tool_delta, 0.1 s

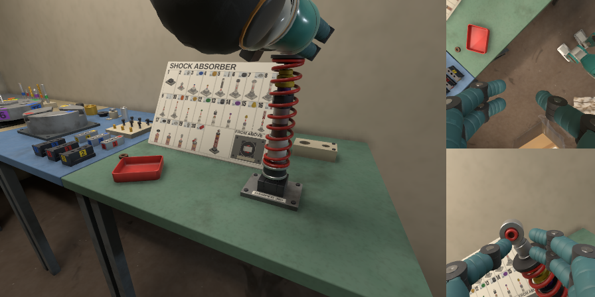R 100 -40 343, 44 -1 90, 78 49 -38, 19, tips 0 -19 145, 12 18 147, -12 17 147. L -182 -115 225, -6 99 11, 31 13 -94, 33, tips 0 26 145, 12 -24 146, -12 -24 146. Base. Head 25 24. Camera 279, 0 40 91, 100 0 0

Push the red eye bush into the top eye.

R495491495500500500500t500500500i500500500m500499500 L500500500500500500499t500500500i500500500m500499500 E501500
